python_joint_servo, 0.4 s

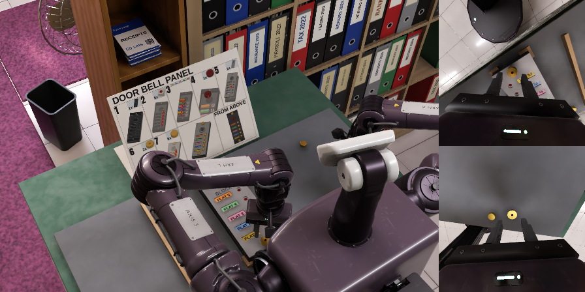R joints 113 84 -129 126 -76 -8 -62, 333 -347 81, 0 0 -100, 22 -98 0, 40. L joints 99 4 -108 110 -70 2 155, 326 -43 93, 0 0 -100, 65 76 0, 40. Torso joints 812. Base. Camera -305 503 1441, 54 -34 -77, -54 -84 0
right.servo_j([1.969, 1.463, -2.248, 2.197, -1.318, -0.134, -1.090])
right.gripper.move(0.040)
left.servo_j([1.728, 0.065, -1.892, 1.927, -1.223, 0.035, 2.708])
left.gripper.move(0.040)
torso.move(0.812)
base.move(0.000, 0.000, 0.000)

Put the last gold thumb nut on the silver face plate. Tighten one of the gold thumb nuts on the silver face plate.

right.servo_j([1.930, 1.446, -2.262, 2.174, -1.269, -0.154, -1.113])
left.servo_j([1.713, 0.062, -1.906, 1.918, -1.213, 0.020, 2.701])
